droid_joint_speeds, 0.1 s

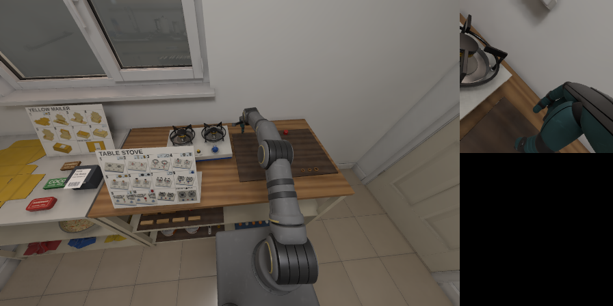R joints 4 61 8 49 -11 30 5, 728 8 156, 7 0 -100, 100 0 7, 28, tips 13 11 104, 13 67 105, 5 37 62. Torso joints 584. Base. Head -6 49. Camera 18 151 754, 66 -7 -75, -10 -100 0

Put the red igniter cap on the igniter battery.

[0.01, 0.00, 0.01, 0.00, 0.00, 0.00, -0.01, 0.65, 0.000, 0.000, 0.000, 0.000, 0.000, 0.000, 0.000, 0.000, 0.000, 0.000, 0.011, -0.046, 0.00, 0.00, 0.00]
